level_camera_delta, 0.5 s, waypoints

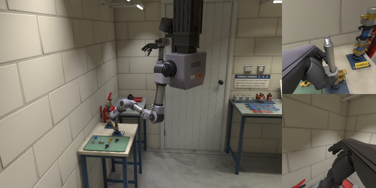R 40 222 2193, -67 74 0, -42 -38 82, 96, tips 15 -12 123, 26 105 124, 5 106 125, -16 106 122, -40 102 103. L -241 766 1810, 6 90 43, 100 -8 4, 13, tips 14 -26 124, 22 -65 125, 5 -44 71, -11 -40 62, -27 -38 56. Base. Camera 912, -1 28 96, 100 2 0

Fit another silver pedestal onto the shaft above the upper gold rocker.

R500500500 L496498501500555500487t503483496i499518494m500500494r500499496l500499496 B500500500
